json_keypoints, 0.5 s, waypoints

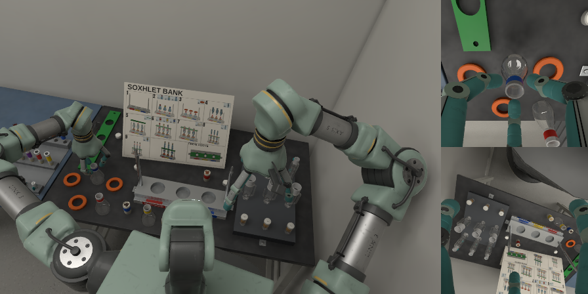R 310 -51 431, 0 0 -100, 0 100 0, 142, tips 0 -82 147, 71 41 147, -71 41 147. L 428 516 91, 0 0 -100, 64 -77 0, 37, tips 0 27 147, 23 -13 147, -23 -13 147. Base. Camera -122 -49 1008, 66 14 -74, 31 -95 10
{"right": {"points": [310.4, -50.6, 550.5, 310.2, -131.9, 430.7, 310.2, 30.2, 430.4], "thumb": [0.0, -81.8, 146.7], "index": [70.7, 40.8, 146.7], "middle": [-70.7, 40.8, 146.8]}, "left": {"points": [428.4, 516.2, 210.5, 446.3, 494.1, 90.5, 410.3, 537.7, 90.5], "thumb": [0.0, 26.6, 146.7], "index": [22.5, -13.1, 146.6], "middle": [-22.5, -13.2, 146.6]}, "base": [0.0, 0.0, 0.000]}

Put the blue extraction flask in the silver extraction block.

{"right": {"points": [309.9, -51.2, 550.6, 309.7, -132.4, 430.7, 309.7, 29.7, 430.5]}, "left": {"points": [428.2, 516.5, 203.2, 442.8, 498.7, 83.3, 414.0, 533.6, 83.2], "thumb": [0.0, 18.6, 146.7], "index": [15.5, -9.1, 146.6], "middle": [-15.5, -9.2, 146.6]}}
